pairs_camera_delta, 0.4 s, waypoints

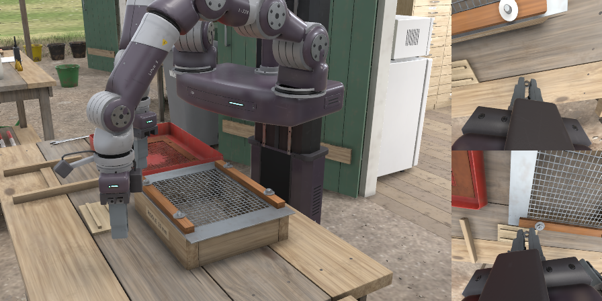R -202 28 1097, -1 94 33, 75 22 -62, 12. L -196 146 885, 0 94 34, 14 33 -93, 12. Base. Camera 532, 0 -94 -34

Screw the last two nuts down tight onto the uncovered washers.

R: position x=+95 y=-16 z=+33 rotation rx=+0.0 ry=-22.1 rz=-8.3 grip=-12 | L: position x=-2 y=-41 z=-7 rotation rx=+0.2 ry=-17.6 rz=-6.4 grip=-12
